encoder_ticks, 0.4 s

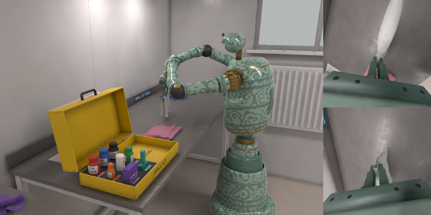R joints 126 -3 -119 69 -89 80 -68, 575 34 192, 24 1 -97, -92 -32 -23, 11. L joints 86 36 -59 105 126 -140 43, 527 185 191, 23 2 -97, -92 -32 -22, 4. Torso joints 287. Base. Camera -252 1864 667, 41 -86 -30, -90 -43 -1
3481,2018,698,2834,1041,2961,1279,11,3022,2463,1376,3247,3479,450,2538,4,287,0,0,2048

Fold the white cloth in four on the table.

3491,1996,676,2859,1008,2888,1490,6,2943,2454,1468,3217,3323,480,2292,6,288,0,0,2048
